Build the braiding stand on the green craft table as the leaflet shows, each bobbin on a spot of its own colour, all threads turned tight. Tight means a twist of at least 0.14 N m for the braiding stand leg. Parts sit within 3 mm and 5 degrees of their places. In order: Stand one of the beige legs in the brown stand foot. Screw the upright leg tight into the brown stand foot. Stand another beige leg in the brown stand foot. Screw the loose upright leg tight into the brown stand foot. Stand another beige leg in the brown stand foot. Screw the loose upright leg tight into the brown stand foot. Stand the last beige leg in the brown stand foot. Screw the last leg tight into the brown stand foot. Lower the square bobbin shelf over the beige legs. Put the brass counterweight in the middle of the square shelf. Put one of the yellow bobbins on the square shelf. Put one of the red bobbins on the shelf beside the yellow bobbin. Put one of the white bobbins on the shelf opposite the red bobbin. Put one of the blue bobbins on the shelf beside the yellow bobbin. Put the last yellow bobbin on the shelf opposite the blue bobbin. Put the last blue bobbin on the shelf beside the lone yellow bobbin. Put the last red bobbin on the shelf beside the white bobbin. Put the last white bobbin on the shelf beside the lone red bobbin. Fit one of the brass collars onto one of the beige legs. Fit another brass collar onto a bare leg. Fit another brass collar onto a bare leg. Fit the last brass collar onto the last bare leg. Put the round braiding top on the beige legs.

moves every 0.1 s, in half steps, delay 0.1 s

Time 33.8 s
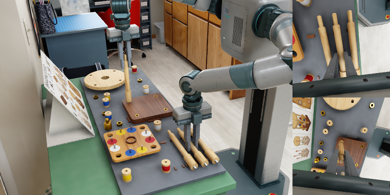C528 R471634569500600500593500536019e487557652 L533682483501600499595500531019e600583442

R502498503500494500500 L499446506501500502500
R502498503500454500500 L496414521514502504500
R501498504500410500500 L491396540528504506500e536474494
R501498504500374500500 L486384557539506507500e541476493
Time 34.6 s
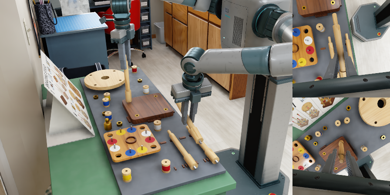C528 R472634569500600500532500595031e485562653 L530657494495596527596497528019e609578441

R501498504500346500500 L471424599553508512500
R502498503499346498500 L465444611553508512500
R501500504500346500500 L463460621551506510500e462524504
R500498503500346500500 L459472629551506510500e454526506
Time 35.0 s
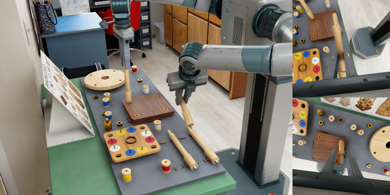C528 R472634569500600500451500587031e484566653 L525646510492584553597495522019e609579441

R501498504500346500500 L459480632551506510500
R502498503500346500500e496520495 L458484635553506512500
R502498503499346498500 L458486635553506512500
R502498503499346498500 L458486635551506510500
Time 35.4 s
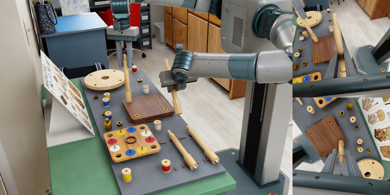C528 R471634569500600500402500522031e483569653 L518642530490566574598495517019e601584442

R502500503500348500500 L460486633551506510500
R501500502500348500500 L459486632551506510500
R501498502500346500500 L459486632553506512500e426604535
R502498503500346500500 L460484631554506511500e425612544
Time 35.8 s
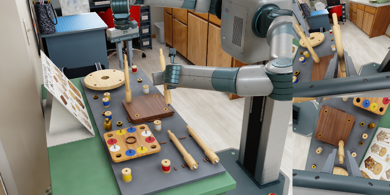C528 R471634569500600500413500452031e483572653 L513641548491546588599496513019e591595445

R502498503500346500500 L462484629553504509500
R502498503500346500500 L462488624551504510500
R502498503500346500500e499510496 L467494613547504509500
R501498502500346500500 L472508591537504509500
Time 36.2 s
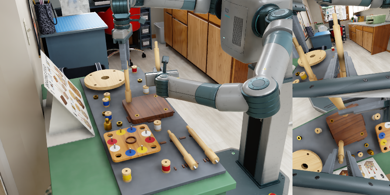C528 R471634569500600500488500401031e482575653 L506638571493515599600498508019e579612452

R501498502500346500500 L479526564527502505500
R502498503500346500500 L488542540515500503500
R502498503500354500469 L496550521
R502498503500394500500 L500538510
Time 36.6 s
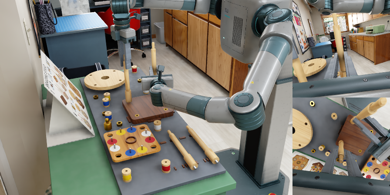C528 R471634569500600500557500418031e482576653 L502642580494501600600500506019e573629461

R501498502500448500500
R503498500500522500500 L502508503
R503498500500582500500
R503498500500624500500
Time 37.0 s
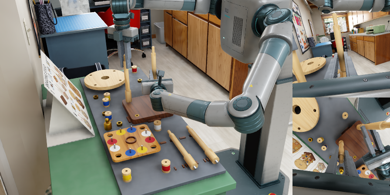C528 R471634569500600500584500446019e482577653 L502647581494500600600500506019e573633463

R501498502500644500500e502486496
R501498502500650500500
R501498502500652500500
R504498502500654500500
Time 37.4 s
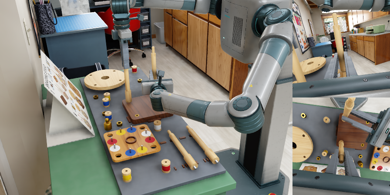C528 R471634569500600500519500402019e482575653 L502647581494500600600500506019e573633463

R504498502500654500500
R501498502500654500500
R501498502500654500500
R501498502500654500500e502486493
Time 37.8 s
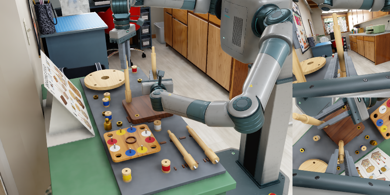C528 R471634569500600500449500414019e483574653 L502647581494500600600500506019e573633463

R504498502500654500500
R504498502500654500500
R504498502500654500500
R501498502500654500500e503482495
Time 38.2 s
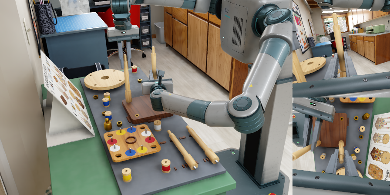C528 R471634569500600500400500491019e483571653 L502647581494500600600500506019e573633463

R503498500500654500500
R504498502500654500500
R504498502500654500500
R503498500500654500500
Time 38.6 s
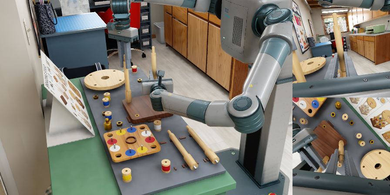C528 R471634569500600500426500568019e484568653 L502647581494500600600500506019e573633463

R503498500500654500500e506476495
R504498502500654500500
R504498502500654500500
R503498500500654500500
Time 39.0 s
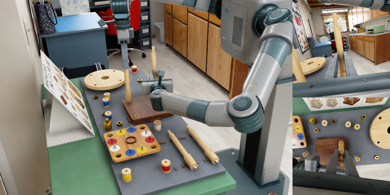C528 R471634569500600500490500600019e484564653 L502647581494500600600500506019e573633463

R503498500500654500500
R503498500500654500500
R503498500500646500500
R503498500500608500500
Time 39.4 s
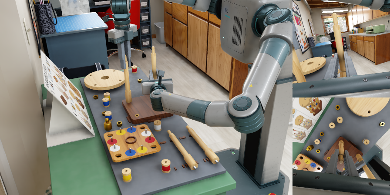C528 R471634569500600500567500574019e485561653 L502647581494500600600500506019e573633463

hold
hold
hold
hold
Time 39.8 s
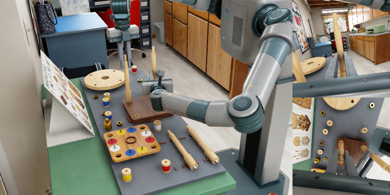C528 R471634569500600500594500535019e486558652 L502647581494500600600500506019e573633463

hold
R503498500500500500500
hold
hold
L503498500
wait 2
R503498500500500500512
R503498500500494500500
R503498500500454500500
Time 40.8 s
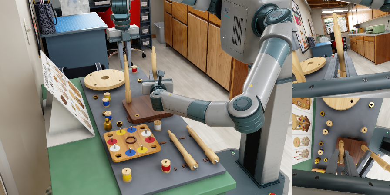C528 R471634569500600500594500534029e486558652 L502647581494500600600500506019e573633463

R502498503500410500500
R502498503500374500500
R502498503500356500500
R502498503500350500500e493526498
